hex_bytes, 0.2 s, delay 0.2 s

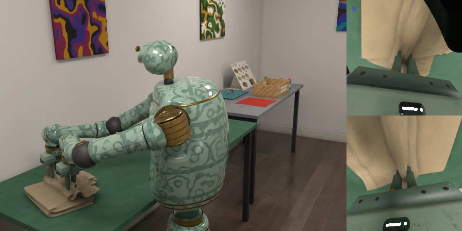R -574 694 1506, -11 99 9, -69 -1 -72, 13. L -464 695 1382, -13 99 11, 69 1 72, 14. Base. Camera 764, -1 27 96, 100 3 0

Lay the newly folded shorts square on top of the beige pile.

80383A822800800800EEF7F97CB82F800800800EDD800800800
